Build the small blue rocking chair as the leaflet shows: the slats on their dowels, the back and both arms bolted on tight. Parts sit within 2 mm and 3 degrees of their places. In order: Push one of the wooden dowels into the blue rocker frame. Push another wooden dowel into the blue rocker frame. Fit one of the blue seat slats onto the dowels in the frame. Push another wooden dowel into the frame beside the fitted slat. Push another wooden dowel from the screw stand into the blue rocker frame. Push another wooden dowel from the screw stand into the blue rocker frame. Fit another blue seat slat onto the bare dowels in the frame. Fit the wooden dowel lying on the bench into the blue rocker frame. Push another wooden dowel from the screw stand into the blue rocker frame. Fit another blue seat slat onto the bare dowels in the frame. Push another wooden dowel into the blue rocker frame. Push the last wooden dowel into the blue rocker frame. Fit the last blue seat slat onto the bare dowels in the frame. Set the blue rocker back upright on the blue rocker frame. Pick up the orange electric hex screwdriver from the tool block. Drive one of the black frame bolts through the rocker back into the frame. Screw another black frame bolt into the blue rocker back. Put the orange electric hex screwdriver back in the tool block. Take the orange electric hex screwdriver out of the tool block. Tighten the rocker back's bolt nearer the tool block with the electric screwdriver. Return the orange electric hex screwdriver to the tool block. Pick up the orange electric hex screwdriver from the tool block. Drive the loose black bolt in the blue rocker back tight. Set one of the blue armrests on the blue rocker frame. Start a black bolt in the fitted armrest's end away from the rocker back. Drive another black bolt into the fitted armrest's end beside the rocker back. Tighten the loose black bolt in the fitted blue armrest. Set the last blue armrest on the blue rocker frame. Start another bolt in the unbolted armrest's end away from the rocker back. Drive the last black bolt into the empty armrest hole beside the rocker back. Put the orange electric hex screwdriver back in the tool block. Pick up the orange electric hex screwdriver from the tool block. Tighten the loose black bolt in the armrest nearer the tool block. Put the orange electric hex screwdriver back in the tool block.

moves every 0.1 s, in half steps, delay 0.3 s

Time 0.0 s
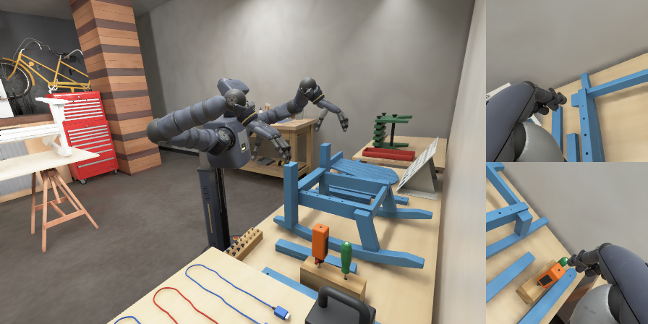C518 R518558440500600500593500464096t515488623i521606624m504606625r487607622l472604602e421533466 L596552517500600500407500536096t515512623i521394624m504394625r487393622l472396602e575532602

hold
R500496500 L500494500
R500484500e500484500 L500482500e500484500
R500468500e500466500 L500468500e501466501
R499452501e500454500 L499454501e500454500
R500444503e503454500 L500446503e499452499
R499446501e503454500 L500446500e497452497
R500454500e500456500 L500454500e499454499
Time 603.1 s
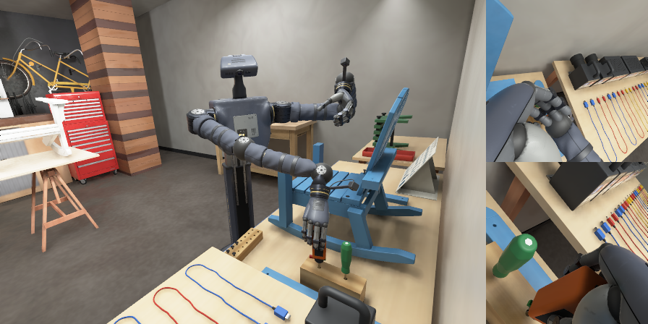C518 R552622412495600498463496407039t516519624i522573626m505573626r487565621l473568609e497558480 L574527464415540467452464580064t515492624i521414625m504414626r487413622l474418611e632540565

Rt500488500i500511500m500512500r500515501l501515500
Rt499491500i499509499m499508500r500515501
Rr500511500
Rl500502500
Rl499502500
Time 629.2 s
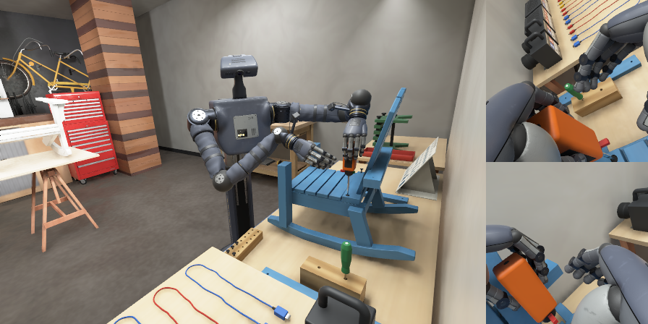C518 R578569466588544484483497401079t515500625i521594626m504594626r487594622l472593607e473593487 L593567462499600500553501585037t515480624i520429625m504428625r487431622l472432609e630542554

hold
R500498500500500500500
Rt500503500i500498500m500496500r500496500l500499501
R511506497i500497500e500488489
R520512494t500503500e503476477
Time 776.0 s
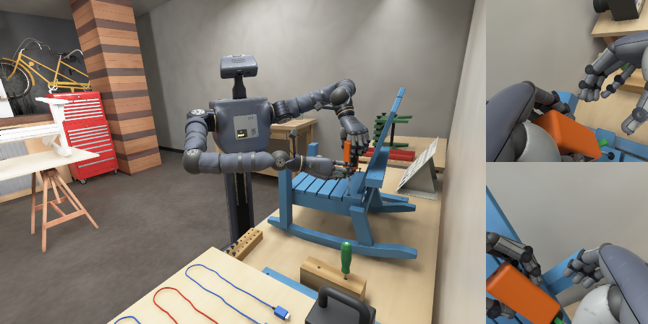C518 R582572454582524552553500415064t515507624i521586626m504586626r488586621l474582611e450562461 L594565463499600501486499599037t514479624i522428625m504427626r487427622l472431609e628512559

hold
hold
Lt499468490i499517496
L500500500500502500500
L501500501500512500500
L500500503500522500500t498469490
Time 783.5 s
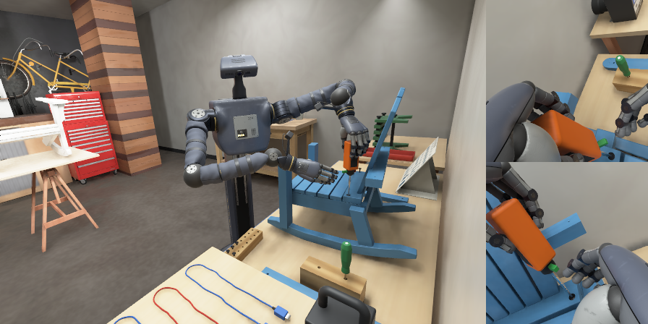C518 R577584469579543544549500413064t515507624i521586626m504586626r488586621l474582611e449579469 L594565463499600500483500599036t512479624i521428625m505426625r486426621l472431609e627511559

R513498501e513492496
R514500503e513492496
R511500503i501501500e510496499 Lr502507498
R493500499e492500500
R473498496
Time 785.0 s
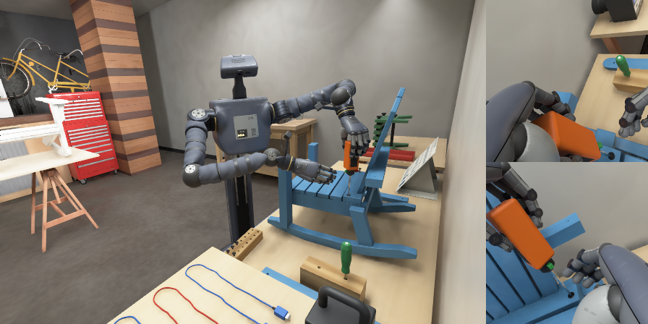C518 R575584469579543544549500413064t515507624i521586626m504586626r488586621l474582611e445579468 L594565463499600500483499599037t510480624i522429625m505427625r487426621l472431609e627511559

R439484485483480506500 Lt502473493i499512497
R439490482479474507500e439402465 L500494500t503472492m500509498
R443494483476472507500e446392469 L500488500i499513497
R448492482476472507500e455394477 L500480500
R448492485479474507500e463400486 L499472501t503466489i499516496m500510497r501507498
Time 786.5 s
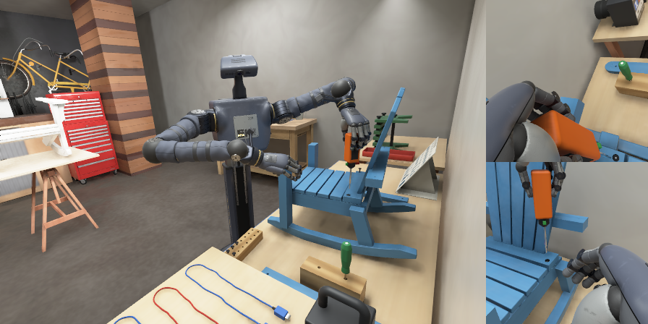C518 R533578458540578548589477461064t515507624i521586626m504586626r488586621l474582611e414550463 L594558463499600500483499599036t510479624i522429625m504427626r487426621l472431609e627509559

R446494486476472507500
R446494489477472509500 Lt502470491i499514496
R445496487477474509500
R446494486476474507500
R446494486476472507500
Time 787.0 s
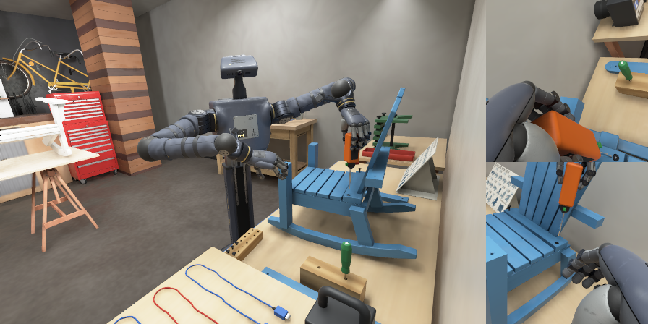C518 R518577454524590538597478490064t515507624i521586626m504586626r488586621l474582611e409547465 L594558463499600500483499599037t511479624i522429625m504427625r487426621l472431609e627509560

R445496487476472507500e487480504
R446496489477474509500
R445496487477474509500
R446496489476474507500
R446496489476474507500
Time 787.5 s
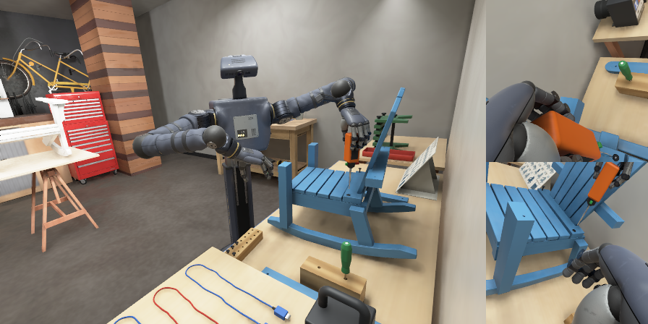C518 R503577449510597521597486519064t515507624i521586626m504586626r488586621l474582611e404543467 L594558463499600500483499599036t511479624i522429625m504427625r487426621l472431609e627509559

R453496490480476506500
R465496493486482506500
R479498496492490503500
hold
hold
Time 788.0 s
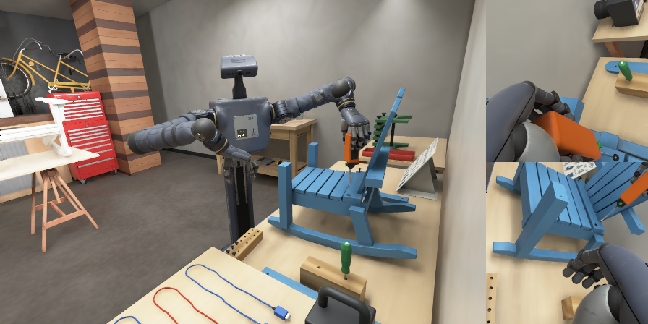C518 R489576446502600503591497542064t515507624i521586626m504586626r488586621l474582611e400541469 L594558463499600500483499599036t511479624i522429625m504427625r487426621l472431609e627509559

hold
L493484493
L483476483
L466498463e480476458
L452532446500498500500
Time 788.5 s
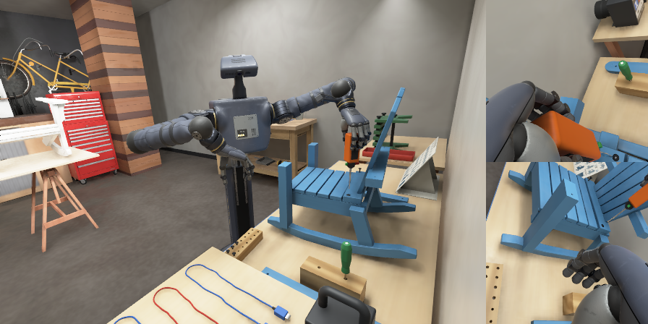C518 R487576445501600500590499544064t515507624i521586626m504586626r488586621l474582611e399541469 L594557462498600501483499599036t511479624i522429625m504427625r487426621l472431609e626508559

L443550435
L442552434500498500500
L442550434499498499500
L443550435e455506418
L442550436497498500500e450510419
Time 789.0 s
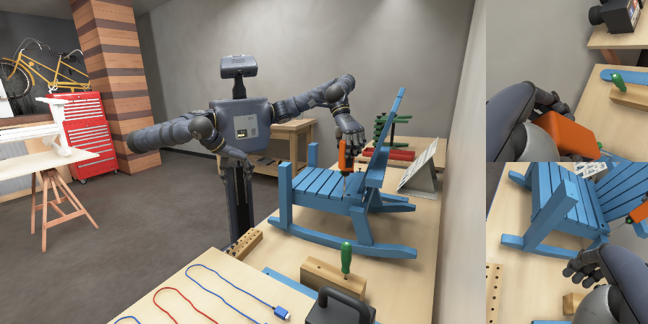C518 R487576445501600500590499544064t515507624i521586626m504586626r488586621l474582611e400541469 L582565448498600501482499598036t510479624i522429625m504427625r487426621l472431609e619505542

L443550435e449520421
L442550434500498500500e446526424
L442550434500498500500e440528427
L443550435497498500500e438530432
L445550436497496500500
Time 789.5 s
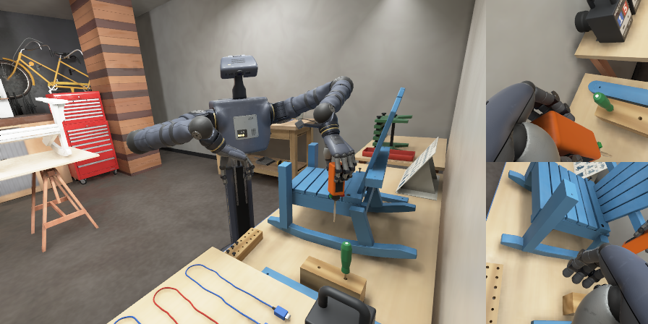C518 R487576445501600500590499544064t515507624i521586626m504586626r488586621l474582611e400541469 L567579431499600501481499598036t510479624i522429625m504427625r487426621l472431609e606510520

L446548438
L452544444
L469542463
L486536483
L499520496
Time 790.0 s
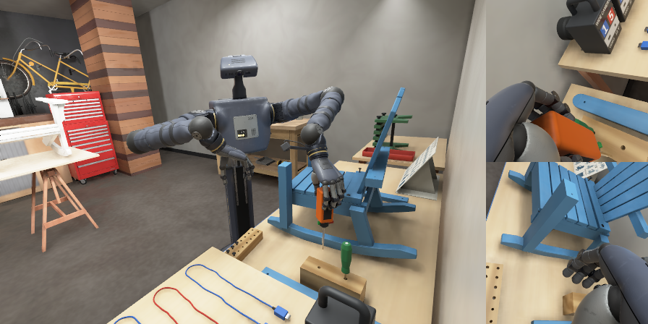C518 R487576445501600500590499544064t515507624i521586626m504586626r488586621l474582611e400541469 L552593414498600500479499598036t510479624i522429625m504427625r487426621l472431609e589520504

L501504501
hold
hold
hold
hold
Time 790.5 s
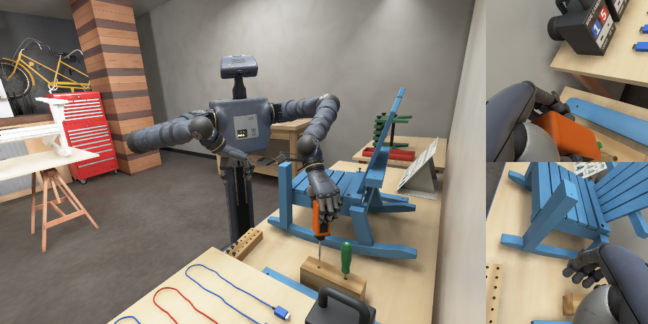C518 R487576445501600500590499544064t515507624i521586626m504586626r488586621l474582611e400541469 L550598412498600500479500598036t510479624i522429625m504427625r487426621l472431609e586524501

L501508501
L503520503
L500524503e501524496
L500518500e503524497
L500514500
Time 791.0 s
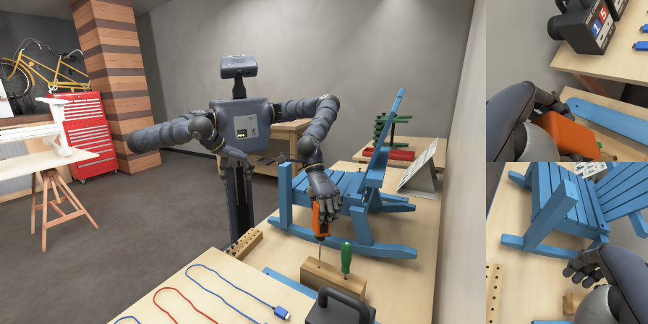C518 R487576445501600500590499544064t515507624i521586626m504586626r488586621l474582611e400541469 L550600412498600500479500598036t510479624i522429625m504427625r487426621l472431609e586526501

L500510503
L500510503
L499510501
L500506500
L500500500
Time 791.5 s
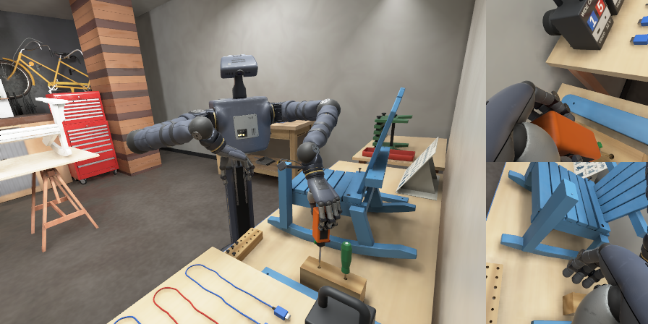C518 R487576445501600500590499544064t515507624i521586626m504586626r488586621l474582611e399541469 L550605412498600500479500598036t510479624i522429625m504427625r487426621l472431609e587530501

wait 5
L499496501
hold
hold
L500496500
L500498500
L500514500
L500530503
L500540503
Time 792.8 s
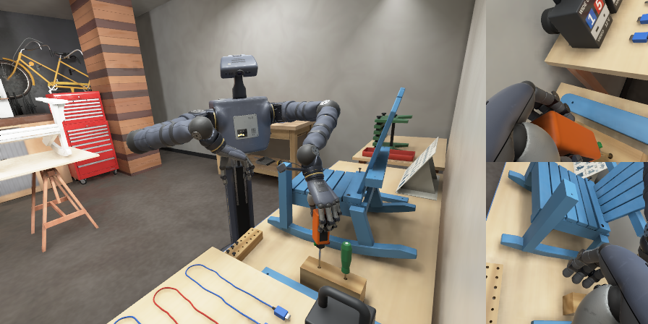C518 R487576445501600500590499544064t515507624i521586626m504586626r488586621l474582611e399541469 L550606412498600500479500598036t510479624i522429625m504427625r487426621l472431609e587531501

L500538500
L500532500
L500526500
Re500500500 L499522501e493510496
L500518503t502469490m500510497r501507498e493504496
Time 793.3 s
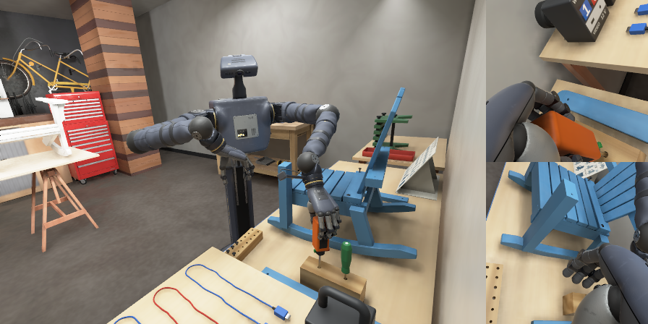C518 R487576445501600500590499544064t515507624i521586626m504586626r488586621l474582611e399541469 L550615412498600500479500598036t510479624i522429625m504427625r487426621l472431609e585537500

L501508501
L500500500
hold
hold
L500498500t502476494i499511498m500507498r501505499
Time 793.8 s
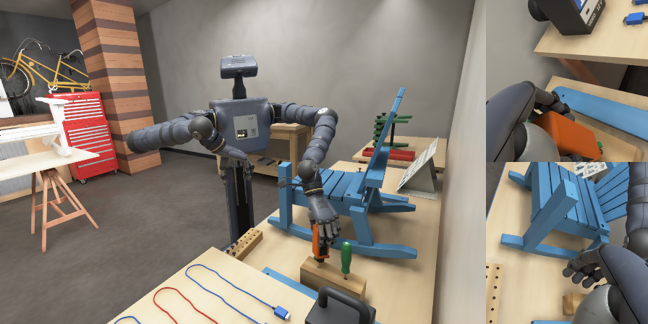C518 R487576445501600500590499544064t515507624i521586626m504586626r488586621l474582611e399541469 L550620412498600500479500598036t510479624i522429625m504427625r487426621l472431609e584538500

Lt500492499i500504500m500503500r500502500
Lt500501500i500499500m500499500r500499500l500499500
Lt500502500i500498500m500498500r500498500l500497500
Lt500503500i500497500m500497500r500496500l500496500
Lt500503500i500496500m500496500r500496500l500495500
Lt502511500i500488500m500489500r501489500l500485500
Lt504511500l500485500
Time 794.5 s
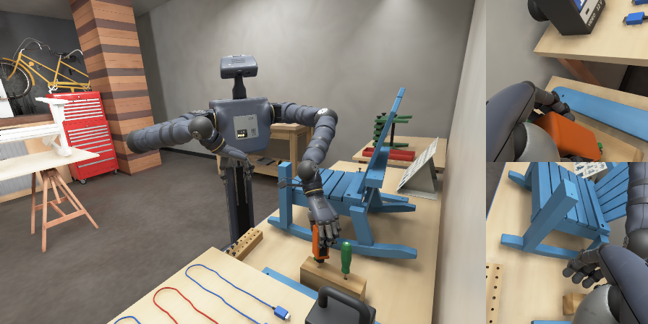C518 R487576445501600500590499544064t515507624i521586626m504586626r488586621l474582611e399541469 L550620412498600500479500598041t510482624i522427625m504425626r487424621l472429609e584538500

Lt504508500m500493500r501494500
Li499497500
Lt501500500
hold
Lt501499500
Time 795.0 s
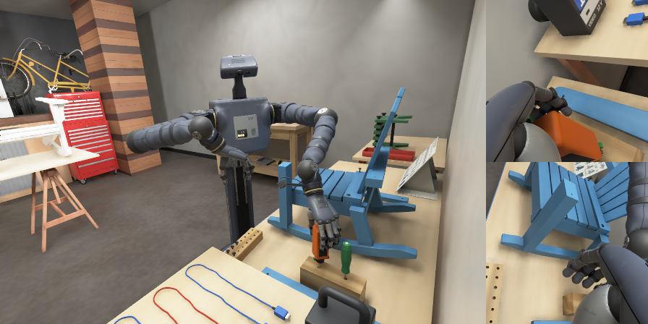C518 R487576445501600500590499544064t515507624i521586626m504586626r488586621l474582611e399541469 L550619412498600500479500598064t514493624i522415625m504414626r487413621l472412609e584538500

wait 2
L500472500
L500440500
L501408501
L500392503e514436511
L499384501e510432513
L499392501500500500500e507440513
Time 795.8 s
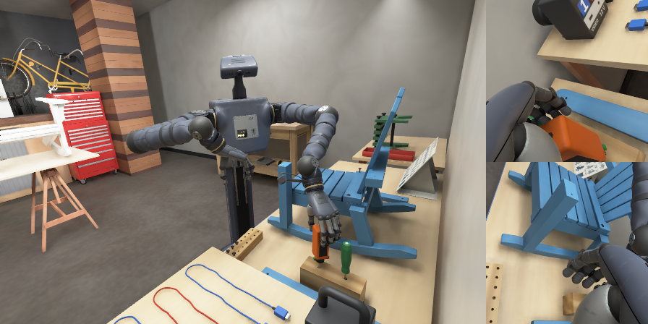C518 R487576445501600500590499544064t515507624i521586626m504586626r488586621l474582611e399541469 L550611412498600500479500598064t515492624i521414625m504414626r488413621l472412609e586533501

L500412500
L500436500
L500466500
hold
hold
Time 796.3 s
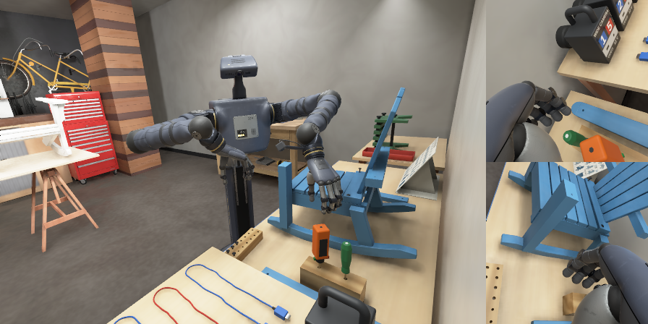C518 R487575445501600500590499544064t515507624i521586626m504586626r488586621l474582611e399541469 L550585412498600499478500598064t515492624i521414625m504414626r488413621l472412609e588519504

hold
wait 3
L500502500
hold
hold
hold
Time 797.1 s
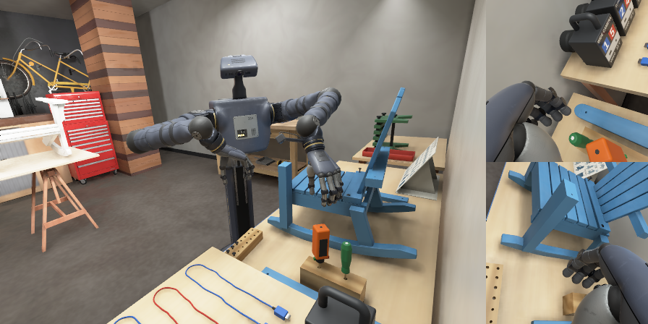C518 R487576445501600500590499544064t515507624i521586626m504586626r488586621l474582611e399541469 L550582412498600499478500598064t515492624i521414625m504414626r488413621l472412609e588518504

R514504494499510501500 L506480508500496500500
R527508487499522501500 L511462520500490500500
R538512484500530500500 L523468537500478500500
R541512482500534500500 L534488554500468500500e525466525
R545514480500536500500 L538498561500464500500
R547514479500536500500 L538498564501464499500
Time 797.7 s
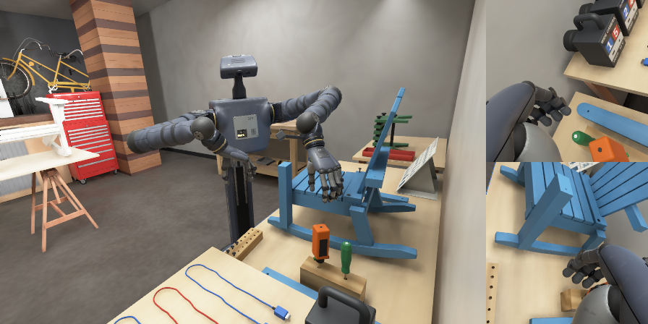C518 R491577443500600500594500535064t515507624i521586626m504586626r488586621l474582611e401541468 L551578415498600499473500596064t515492624i521414625m504414626r488413621l472412609e591515506

R545516477500536500500 L538498564503464500500
R545514477499538499500e524492487 L537496562503462500500
R544516479499538499500e523492489 L537498562501462499500
R545514480499536499500e527494487 L537498562501464499500
R545514480500536500500 L537498562500464500500
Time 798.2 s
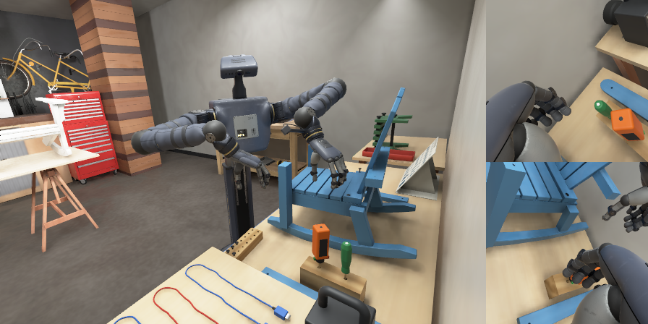C518 R503581437500600501600500502064t515507624i521586626m504586626r488586621l474582611e407541465 L561577431499600499444500583064t515492624i521414625m504414626r488413621l472412609e599508514

R547514479500536500500 L537500562501464501500e518484527
R545514477500538500500 L540498562503464500500
R544514479497538500500 L538496564503462500500
R544516479497536500500 L535498564501462499500
R545516480500536500500 L537498562501464499500
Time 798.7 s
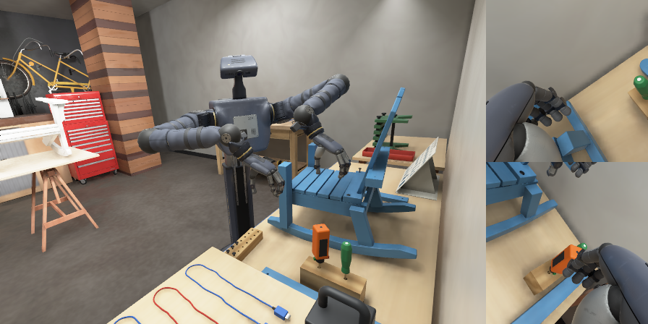C518 R515585432500600501595500469064t515507624i521586626m504586626r488586621l474582611e417540461 L571576447499600498419500559064t515492624i521414625m504414626r488413621l472412609e604504521

R544516479500538500500 L538498561503464500500
R547514479500538500500 L538498561501464501500
R547514479500538500500e559498491 L537500562500464500500e520494531
R545516480500536500500e561498493 L537498562501464499500e518492530
R544514479499536499500 L535496561503464500500e520496531
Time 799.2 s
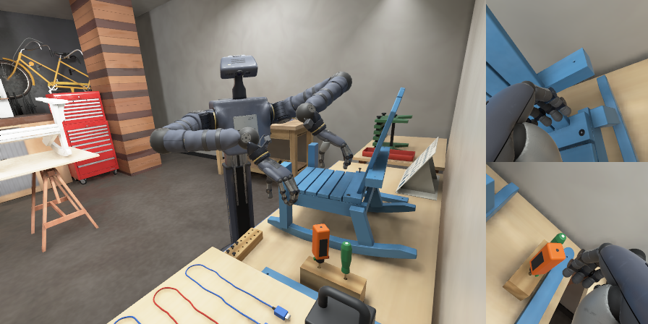C518 R527589426500600500579500439064t515507624i521586626m504586626r488586621l474582611e430540458 L582575464500600499404500529064t515492624i521414625m504414626r488413621l472412609e611503529

R544516479499538499500 L534498559503464500500
R545516477499538501500 L530500549500470500500
R547516479499536501500 L524498535500478500500
R547514479500536500500 L513500521
R544514479500536500500
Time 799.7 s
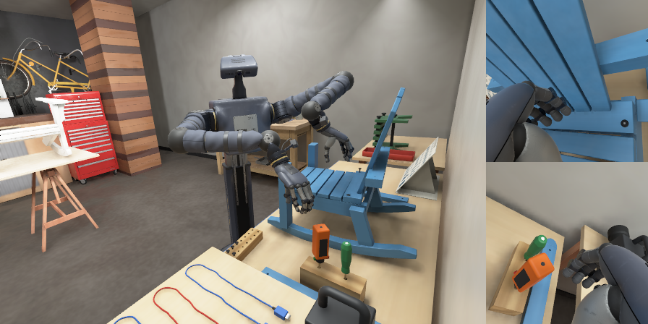C518 R539593420500600500554500416064t515507624i521586626m504586626r488586621l474582611e448541457 L591575480500600499400500496064t515492624i521414625m504414626r488413621l472412609e616503537

R542514477500536500500 L499500499501500499500
R541516479499534501500
R531522486497526500500 L500500500
R521524493497516500500
R508516497500508500500
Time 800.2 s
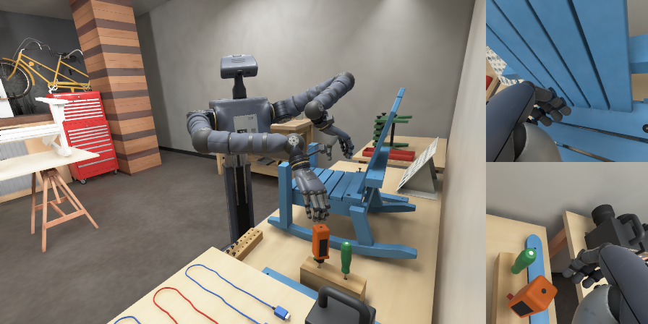C518 R551597414500600501523501403064t515507624i521586626m504586626r488586621l474582611e469544461 L593575483500600500401500489064t515492624i521414625m504414626r488413621l472412609e617503539

R501504499
hold
hold
R501520501499504499500
R501540501499506499500e510514504
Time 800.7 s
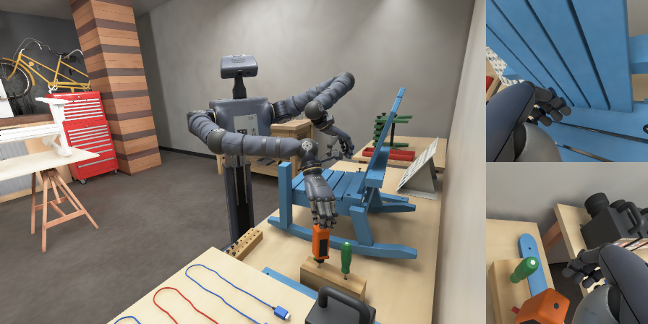C518 R554601412500600500513500401064t515507624i521586626m504586626r488586621l474582611e474546463 L593575483500600500401500489064t515492624i521414625m504414626r488413621l472412609e617503539

R501552501500504500500
R501550499
R500552500
R499552501
R500548500
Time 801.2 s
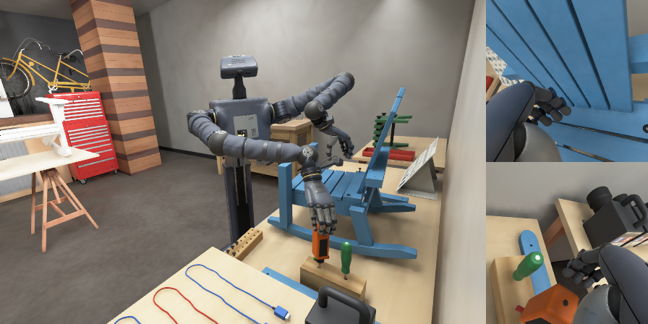C518 R555609412500600500510500401064t515507624i521586626m504586626r488586621l474582611e476550464 L593575483500600500401500489064t515492624i521414625m504414626r488413621l472412609e617503539

R500542500
R500524500
R500508500
hold
hold
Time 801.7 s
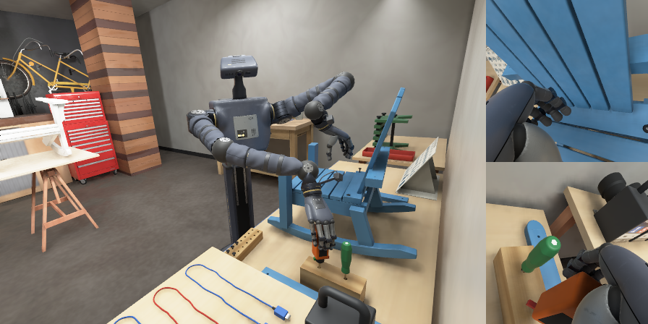C518 R555622412500600500510500401064t515507624i521586626m504586626r488586621l474582611e478556467 L593575483500600500401500489064t515492624i521414625m504414626r488413621l472412609e617503539

Rt500504500i500496500m500496500r500495501l499505498
Rt500512500i500488500m500488500r500488501l499497498
Rm500488500r500488500
Rt500511500i500488500m500487500r500488500
Rt500510500i500494500m500494500r500494500l499493499
Rt500498500i500494500r500495500l499496500
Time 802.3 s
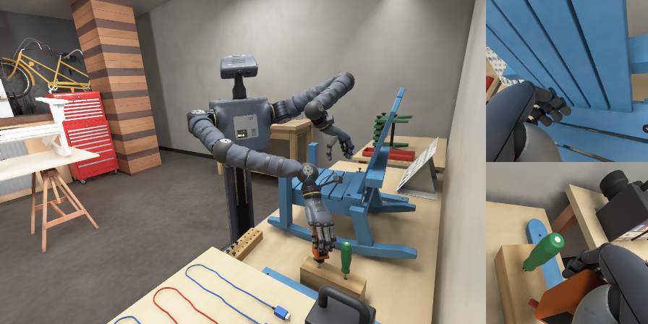C518 R555622412500600500510500401050t515514625i521579626m504579626r488579622l473580611e478556467 L593575483500600500401500489064t515492624i521414625m504414626r488413621l472412609e617503539

Rt501508498i500496499m501497499r500498499l500491500
Rt502526492i499487496m501493497r500496499
Rt504543484i499481494m501489496r500495499
Rt504545482i499477493m500488496l500499500
Rt504544482i499475492m500485495r500494499l500498500
